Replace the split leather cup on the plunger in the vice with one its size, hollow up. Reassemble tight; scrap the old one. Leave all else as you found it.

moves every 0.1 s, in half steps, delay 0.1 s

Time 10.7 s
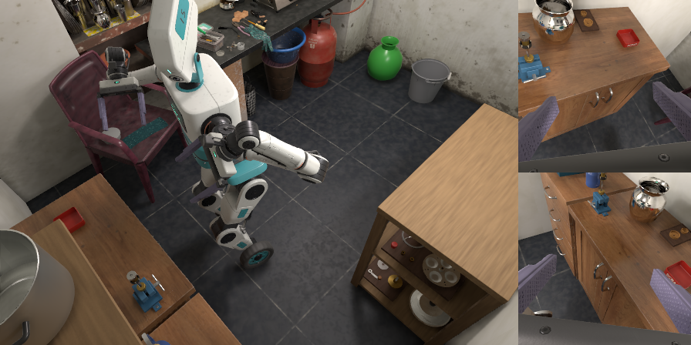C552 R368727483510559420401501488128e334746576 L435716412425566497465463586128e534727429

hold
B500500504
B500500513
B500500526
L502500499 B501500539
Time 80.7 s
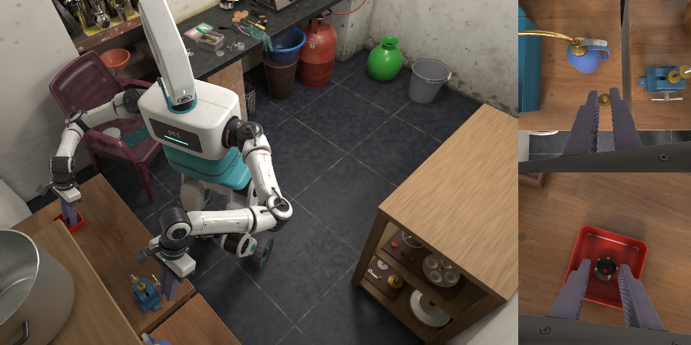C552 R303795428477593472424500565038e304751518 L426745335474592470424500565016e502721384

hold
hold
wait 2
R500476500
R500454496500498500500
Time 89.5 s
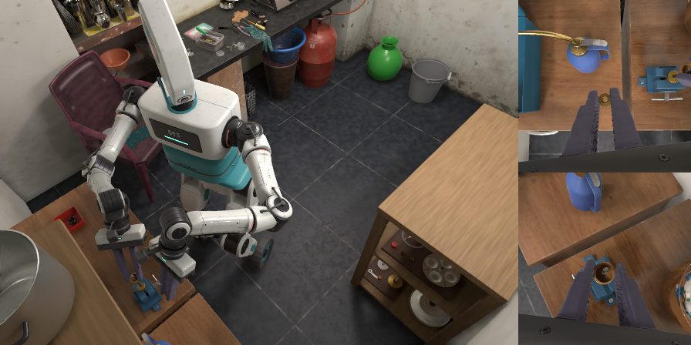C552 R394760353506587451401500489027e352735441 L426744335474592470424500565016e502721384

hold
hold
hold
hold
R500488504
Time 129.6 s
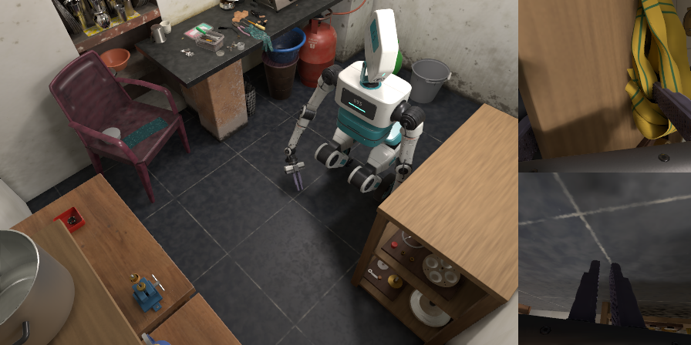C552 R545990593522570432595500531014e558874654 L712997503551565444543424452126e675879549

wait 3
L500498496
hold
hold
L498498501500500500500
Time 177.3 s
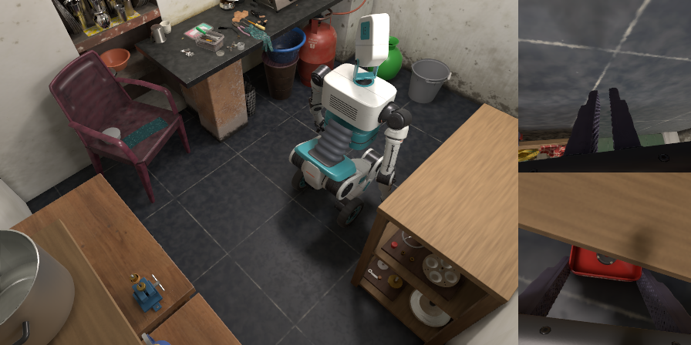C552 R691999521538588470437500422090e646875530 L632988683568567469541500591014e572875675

R462500453500518500500
R461500454500514500500
R462500455500512500500
R466500462
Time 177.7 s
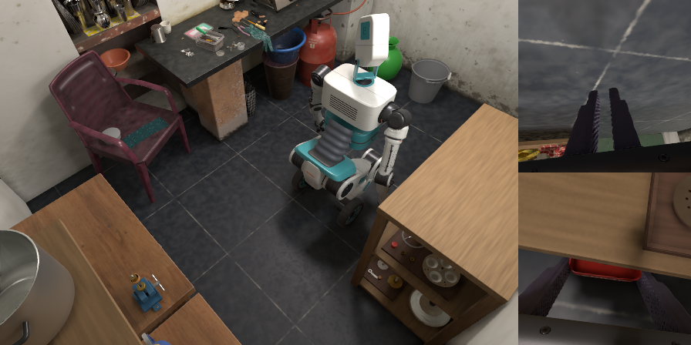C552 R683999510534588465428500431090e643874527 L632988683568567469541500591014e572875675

R470500469498502501500
R485506479
R499514491
R506518494
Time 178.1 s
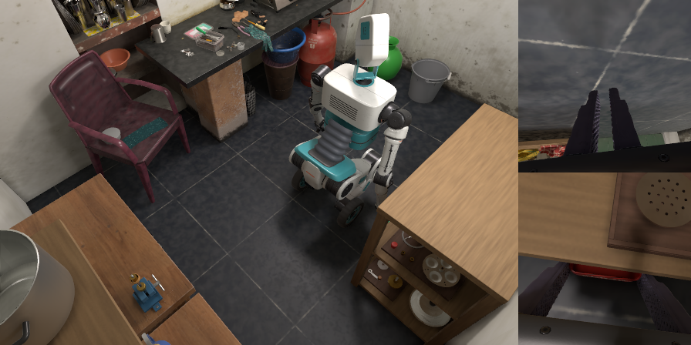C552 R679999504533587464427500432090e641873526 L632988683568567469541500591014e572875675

R508516493
hold
hold
R499500498
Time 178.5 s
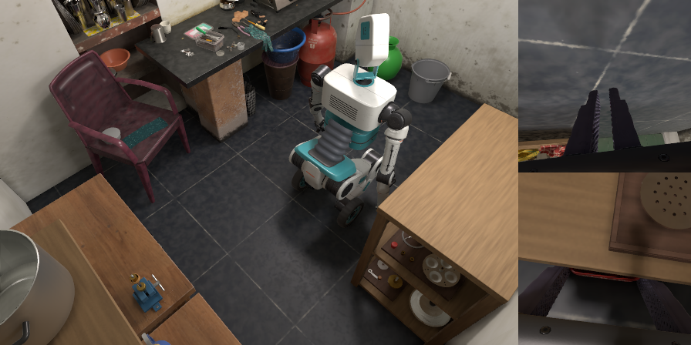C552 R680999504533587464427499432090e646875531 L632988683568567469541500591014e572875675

hold
hold
R499500505502494499500
R499502510502488499500
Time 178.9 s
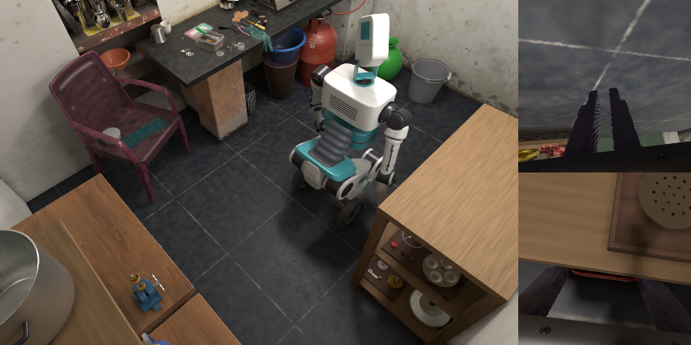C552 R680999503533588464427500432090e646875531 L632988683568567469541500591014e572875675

R501502509
R505500509
R508500509500498500500
R512500512
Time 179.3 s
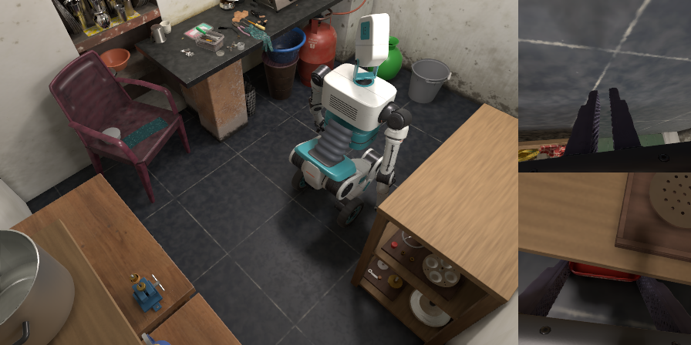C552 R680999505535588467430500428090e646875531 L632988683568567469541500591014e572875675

R516500516
R518500519
R518500519500498500500
R518498519500496500500
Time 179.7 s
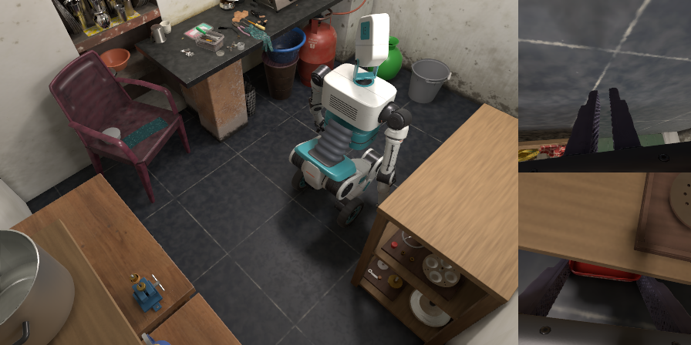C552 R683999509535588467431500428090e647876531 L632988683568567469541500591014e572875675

R520498518
R519500517501498497500
R518500519501496497500
R517500520
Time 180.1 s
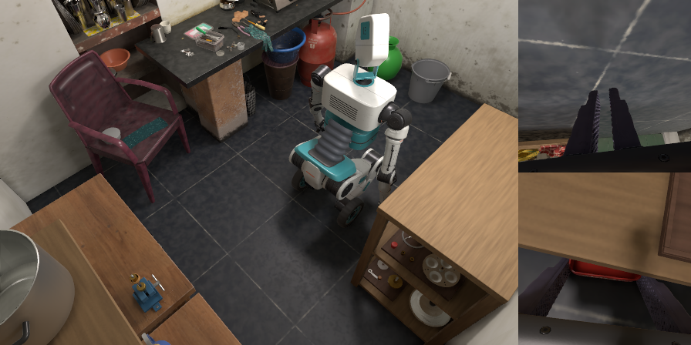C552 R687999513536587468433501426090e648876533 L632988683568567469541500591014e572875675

R518500519500498500500
R518500519
R518500519500496500500
R520498518
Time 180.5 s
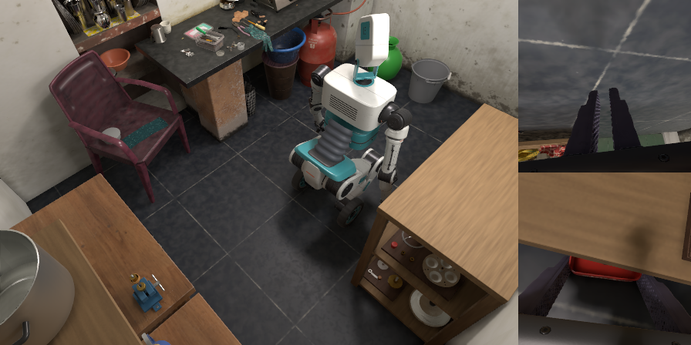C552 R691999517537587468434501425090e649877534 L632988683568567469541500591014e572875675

R519498517500496500500
R517500518
R515500517500498500500
R514500515500498500500
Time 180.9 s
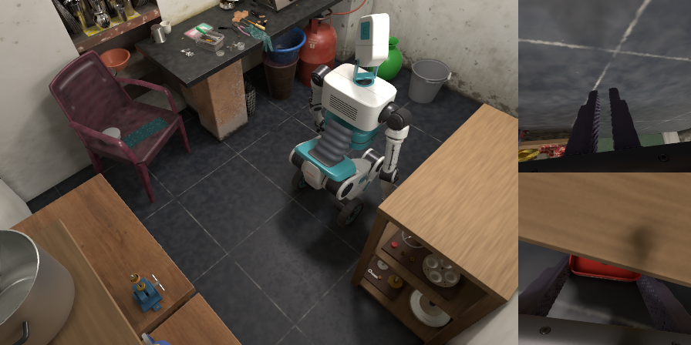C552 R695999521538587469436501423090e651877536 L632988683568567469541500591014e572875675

R511500510
R506500506500498500500
hold
hold
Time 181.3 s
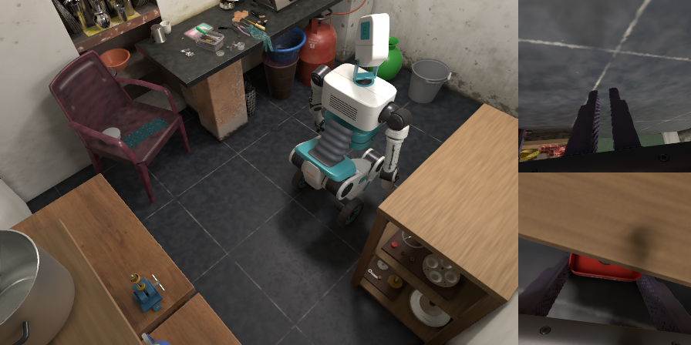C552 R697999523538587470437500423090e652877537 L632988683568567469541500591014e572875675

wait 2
R504498507500498500500
R509498511500494500500
R512500516500494500500
R516500519500496500500
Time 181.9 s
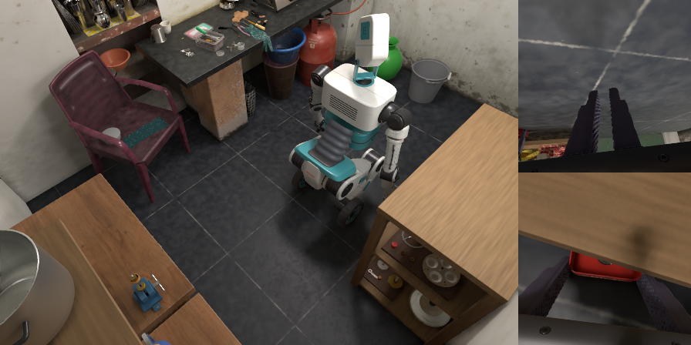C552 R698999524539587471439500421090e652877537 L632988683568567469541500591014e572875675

R519500524500496500500
R522500524500494500500
R522500524500492500500
R523500526500492500500
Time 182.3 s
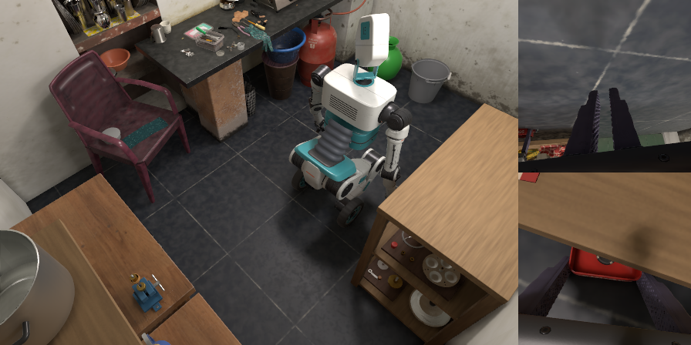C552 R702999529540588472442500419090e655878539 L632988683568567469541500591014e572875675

R523500526500494500500
R522500524500494500500
R522500524500492500500
R520500525500492500500
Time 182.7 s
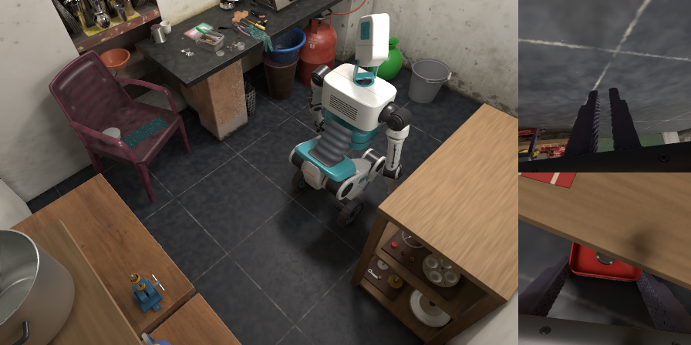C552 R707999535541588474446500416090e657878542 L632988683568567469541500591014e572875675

R520498525500492500500
R520498525500490500500
R522500524502490499500
R520500525502490499500
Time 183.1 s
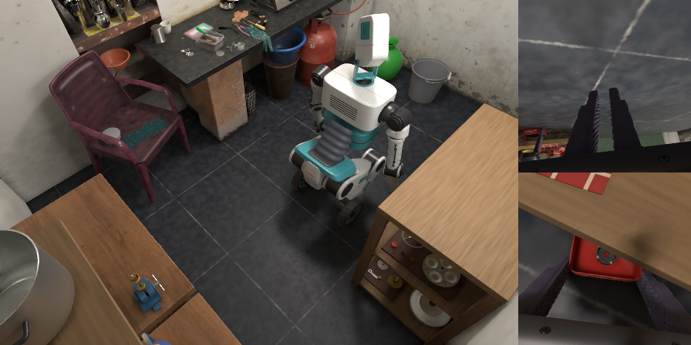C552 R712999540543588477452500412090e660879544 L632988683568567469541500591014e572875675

R515500521500490500500
R515500521500490500500
R512500516500492500500
R510500513
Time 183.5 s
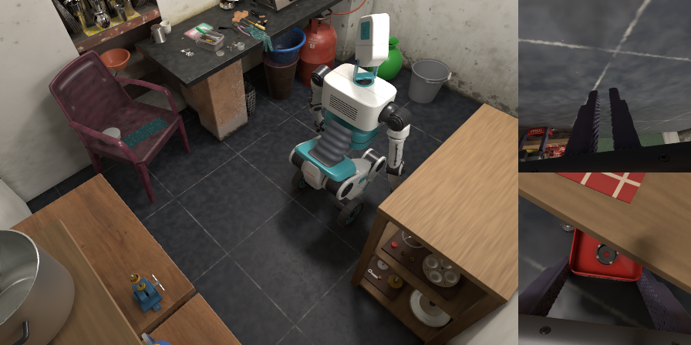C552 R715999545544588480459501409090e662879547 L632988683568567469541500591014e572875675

R505500509500498500500
hold
hold
hold
hold
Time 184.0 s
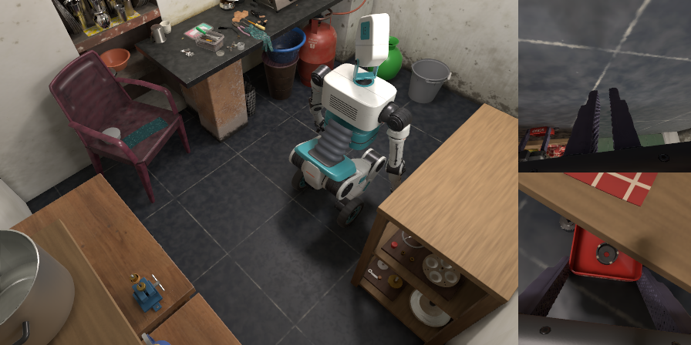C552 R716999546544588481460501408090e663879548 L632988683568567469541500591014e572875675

hold
R506498506
R513498513
R516500519499496498500
R514500520500492500500
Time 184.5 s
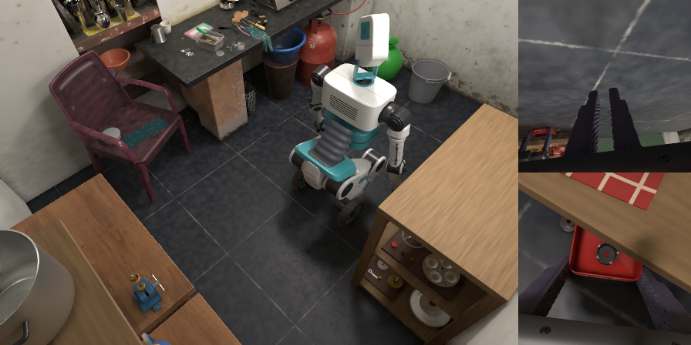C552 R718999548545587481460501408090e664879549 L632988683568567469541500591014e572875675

R513500522500488500500
R517500525500486500500
R518500526500486500500
R515498526500486500500
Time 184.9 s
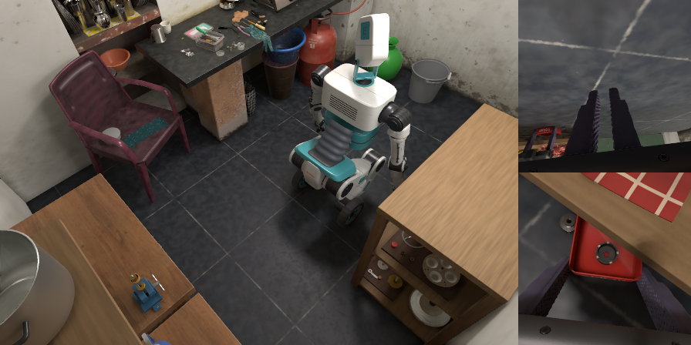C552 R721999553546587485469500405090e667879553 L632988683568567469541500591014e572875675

R512500523500486500500
R512500521500488500500
R512500521500488500500
R510500517500488500500e515496526
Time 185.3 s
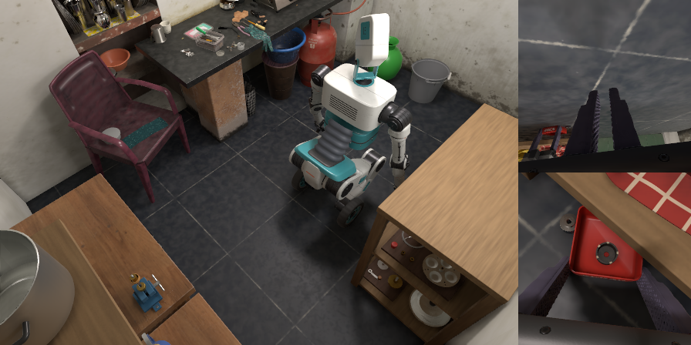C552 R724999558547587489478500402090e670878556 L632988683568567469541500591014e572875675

R507500516502488499500e513496525
R505498513500490500500e510496517
R505498509500492500500e506498506 Le502500499
R507498508e502500499
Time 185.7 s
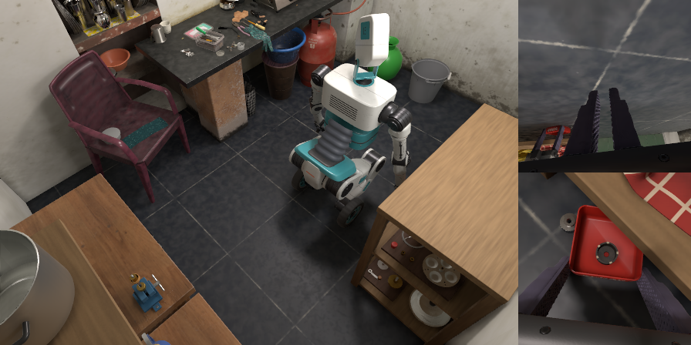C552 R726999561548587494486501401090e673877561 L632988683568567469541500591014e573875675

R504500502500498500500e500502496
hold
R501500497
hold
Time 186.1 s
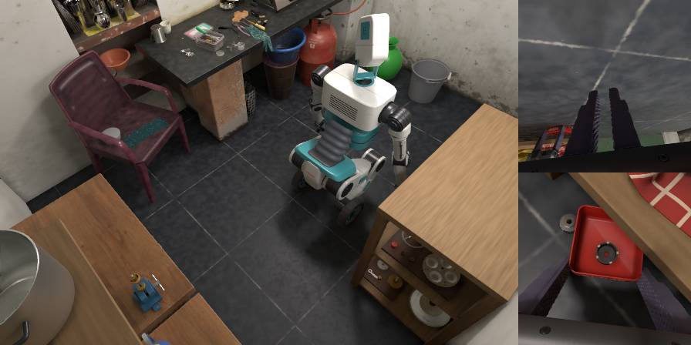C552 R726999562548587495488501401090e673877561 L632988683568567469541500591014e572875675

hold
hold
R487502501500498500500e479506473 L477510493505504509536
R476500498500496500500e460510445 L454518485512508516500
R475492494497488499500 L431524478517510520500
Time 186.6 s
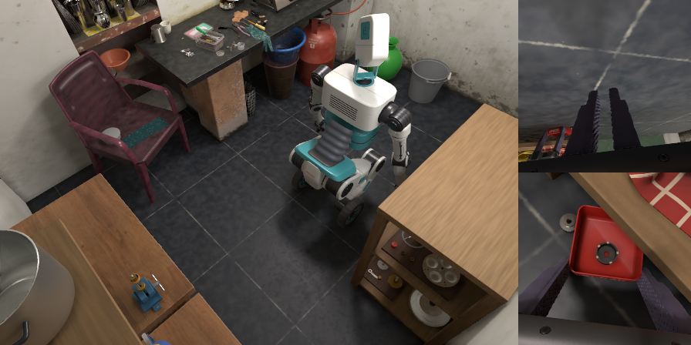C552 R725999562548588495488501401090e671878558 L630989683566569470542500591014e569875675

R478488499499480498500 L421526477519512524500
R480488505500474500500 L412524478520512525500
R480488514500470500500 L411520483521514527500
R483490519500470500500 L411516488520514525500
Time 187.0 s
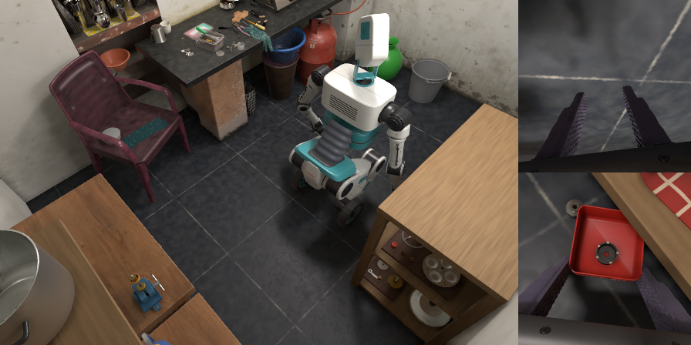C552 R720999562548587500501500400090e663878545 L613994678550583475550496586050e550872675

R484492521500470500500 L416512492517512525500
R486494520502472499500 L424508494515510521500e487470549
R488496514500476500500 L438504497513508518500e489478532
R489496513500478500500 L444502496510506517500e476490495
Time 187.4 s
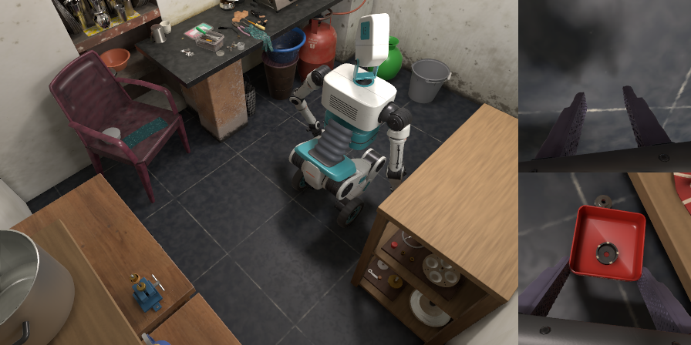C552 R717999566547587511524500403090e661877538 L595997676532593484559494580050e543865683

R489494513500478500500 L440502496510506517500e463498469
R480490510500474500500 L422500502515510521500
R474484506500468500500 L407496504520514525500
R468476501500464500500 L399492511524514528500
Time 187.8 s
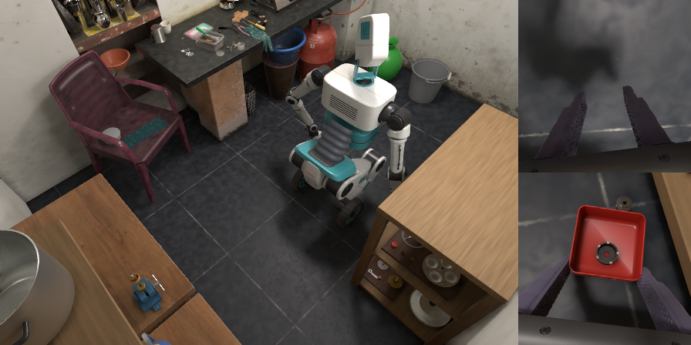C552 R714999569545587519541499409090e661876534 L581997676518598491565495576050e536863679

R458470492501464502500 L399486511524514528500
R445464474503470501500 L402482512521514527500
R437458461502476499500 L408480513520512525500
R434458448500486500500 L428482512517510520500
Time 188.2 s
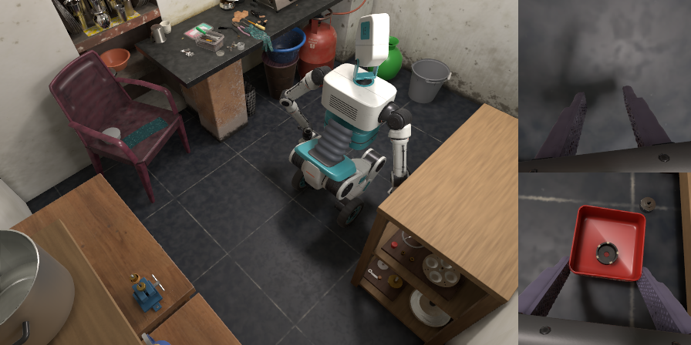C552 R704997566538588530562500422090e660870520 L559994678497600506573498568050e526860672

R441462447 L450486509512508516500
R452470454 L475492505
R464478468e446480476
R481490483e464492491
